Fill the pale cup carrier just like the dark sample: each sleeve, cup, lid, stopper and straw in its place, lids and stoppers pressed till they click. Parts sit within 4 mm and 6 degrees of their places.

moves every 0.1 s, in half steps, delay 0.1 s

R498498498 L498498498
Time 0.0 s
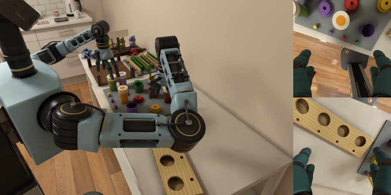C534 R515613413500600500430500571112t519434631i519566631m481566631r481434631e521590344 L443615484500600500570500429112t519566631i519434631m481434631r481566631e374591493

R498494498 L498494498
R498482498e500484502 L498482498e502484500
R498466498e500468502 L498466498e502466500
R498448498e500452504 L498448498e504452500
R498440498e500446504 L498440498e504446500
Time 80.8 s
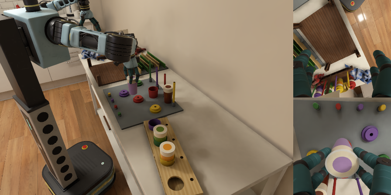C534 R475633493500600501456499590039t519473630i519528631m481529631r481472631e469559419 L394590600500600505400500506112t519566631i519434631m481434631r481566631e321557606

R558476374e423460411
R558476374e420464426
R556476374e419468434
R558480374e426470447
R558482374e434476458
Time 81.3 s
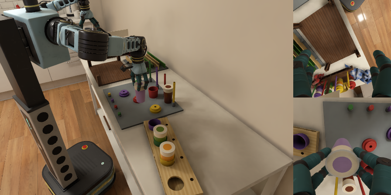C534 R487628467500600501456499590039t519473630i519528631m481529631r481472631e452551402 L394590600500600505400500506112t519566631i519434631m481434631r481566631e321557606

R558488374
R558494376
R553504382
R546512395
R534520420
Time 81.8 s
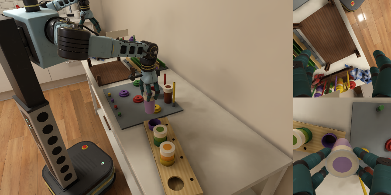C534 R499628441499600501456499590039t519473630i519528631m481529631r481472631e442547397 L394590600500600505400500506112t519566631i519434631m481434631r481566631e321557606

R523526447
R512520475
hold
R498500498
hold
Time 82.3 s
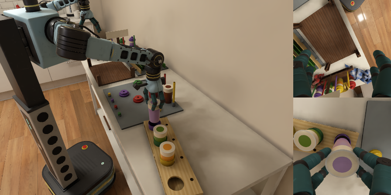C534 R503632435500600500456500590039t519473630i519528631m481529631r481472631e443547397 L394590600500600505400500506112t519566631i519434631m481434631r481566631e321557606

hold
hold
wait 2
R496496502
hold
hold
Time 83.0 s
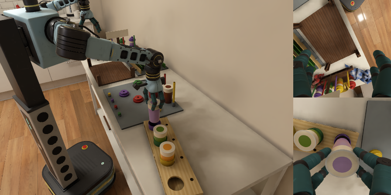C534 R503632435500600500456500590039t519473630i519528631m481529631r481472631e443547397 L394590600500600505400500506112t519566631i519434631m481434631r481566631e321557606

R496496500
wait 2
R498514500
R498534498e510512503
R498550498
R496558500
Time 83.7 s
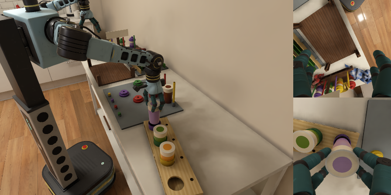C534 R503637435500600500456500590039t519473630i519528631m481529631r481472631e444549398 L394590600500600505400500506112t519566631i519434631m481434631r481566631e321557606

R496560500
R496558498
R496548498
R496536500
R496520500
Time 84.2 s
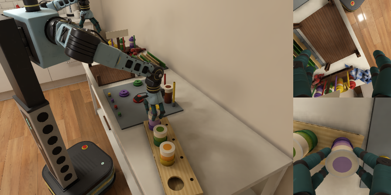C534 R502649435500600500456500590039t519473630i519528631m481529631r481472631e449551400 L394590600500600505400500506112t519566631i519434631m481434631r481566631e321557606

R498508500
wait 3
R496498500t500507498i501488497m501487497r501513497
Rt500499500i500499500m500499500r500499500
Rt500498500i500502500m500502500r500498500
Rt500496500i500504500m500504500r500496500
Rt500495500i500506500m500505500r500495500
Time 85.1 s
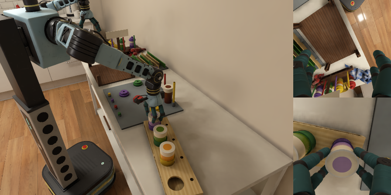C534 R502650435500600500456500590043t519470630i519530631m481531631r481469631e450551401 L394590600500600505400500506112t519566631i519434631m481434631r481566631e321557606

Rt500494501i500506500m500506500r500495500
Rt500496501i500504500m500503500r500497500
Rt500499500m500501500r500499500
R498488500t500498500i500503500m500502500r500498500
R498468500
